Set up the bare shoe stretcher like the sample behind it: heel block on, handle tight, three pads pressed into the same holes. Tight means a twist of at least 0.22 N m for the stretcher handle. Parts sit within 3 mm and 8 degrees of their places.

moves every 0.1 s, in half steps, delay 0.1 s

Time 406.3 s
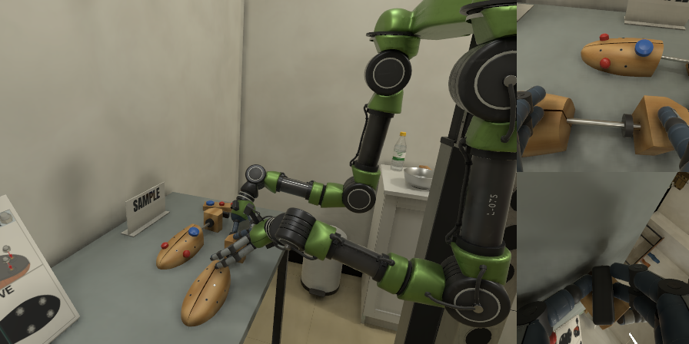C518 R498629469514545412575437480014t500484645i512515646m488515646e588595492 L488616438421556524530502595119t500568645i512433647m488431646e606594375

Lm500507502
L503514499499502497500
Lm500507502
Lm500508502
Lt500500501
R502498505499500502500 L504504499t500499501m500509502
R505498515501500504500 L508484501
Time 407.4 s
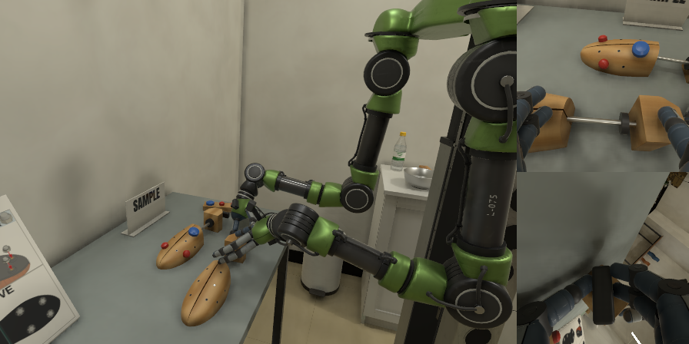C518 R498628472511547412577440478014t500484645i512515646m488515646e588595492 L490614438421557524530502595114t500568646i512433647m488440648e607594374

R501476492519506552500 L593512530506502513500m500494499
R494484481514504537500 L595518530508500513500
R492492474 L586526527507500511500
R493496472 L565536521505502508500
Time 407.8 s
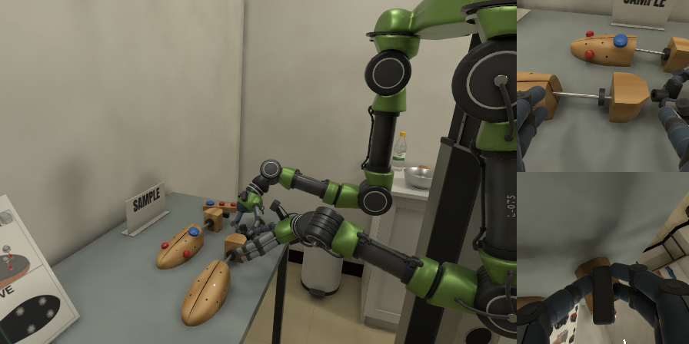C518 R498625471494557418590467470014t500484645i512515646m488515646e600595488 L504614443418551526531501595117t500567646i512433647m488434647e617591365

R494498476 L542536513502502505500
R495500479
R495500483
hold
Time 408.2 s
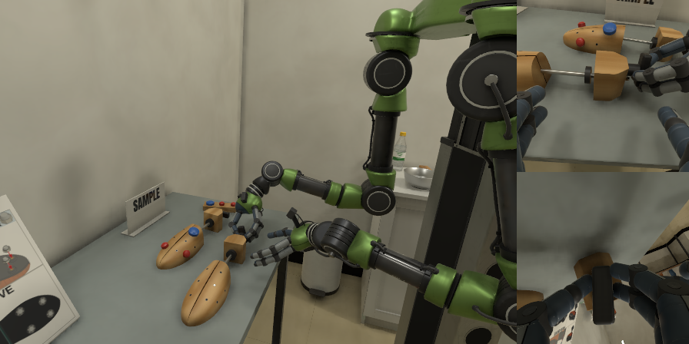C518 R497624467491558419591471469014t500484645i512515646m488515646e601595489 L513619446416547527531500595117t500567646i512433647m488434647e620589358

R503498503
R506498517 L502500501
R511502529i500489496
R515508535
